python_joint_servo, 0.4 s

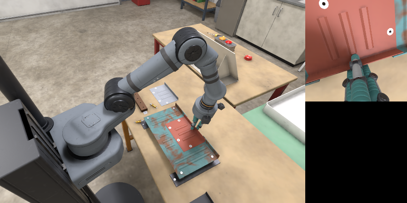R joints -9 38 47 107 6 35 111, 543 -112 62, 2 14 -99, -31 94 13, 16. Torso joints 879. Base. Camera 28 -405 802, 44 55 -71, 78 -62 -1
arm.servo_j([-0.158, 0.665, 0.815, 1.867, 0.113, 0.611, 1.931])
arm.gripper.move(0.016)
torso.move(0.879)
base.move(0.000, 0.000, 0.000)

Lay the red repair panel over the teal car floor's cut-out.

arm.servo_j([-0.147, 0.659, 0.747, 1.882, 0.073, 0.671, 1.928])
arm.gripper.move(0.021)
